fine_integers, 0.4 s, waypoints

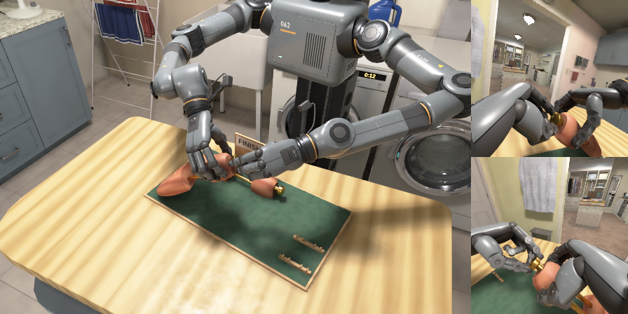R 666 124 167, -17 54 -82, 95 32 1, 48, tips 17 13 123, 26 76 124, 6 79 125, -15 77 121. L 661 166 191, 27 -79 -56, -94 -10 -31, 4, tips 15 -30 123, 25 -60 127, 6 -42 119, -14 -43 57. Camera 1146 548 698, -61 -49 -62, -63 78 0
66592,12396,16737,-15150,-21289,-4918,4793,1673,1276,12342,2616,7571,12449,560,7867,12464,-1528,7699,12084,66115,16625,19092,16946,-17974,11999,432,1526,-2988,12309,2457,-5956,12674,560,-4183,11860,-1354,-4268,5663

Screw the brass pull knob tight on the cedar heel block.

66555,12496,16613,-15161,-21279,-4881,3315,2049,4409,11742,2715,6353,12246,560,6976,12299,-1726,7377,12054,66151,16643,19076,16945,-17974,11999,39,1956,-4087,12112,2357,-4756,12373,560,-4084,11782,-1337,-4201,5642
